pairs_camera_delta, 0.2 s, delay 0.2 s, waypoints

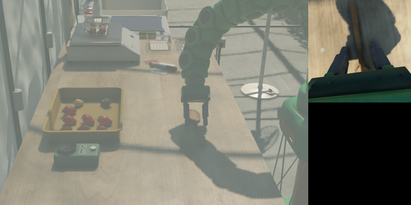R 142 67 1517, 1 98 -19, -100 0 -5, 52. Camera 745, 1 -90 -44

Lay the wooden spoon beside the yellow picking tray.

position x=+0 y=+0 z=+0 rotation rx=+0.0 ry=+0.3 rz=+0.5 grip=-40
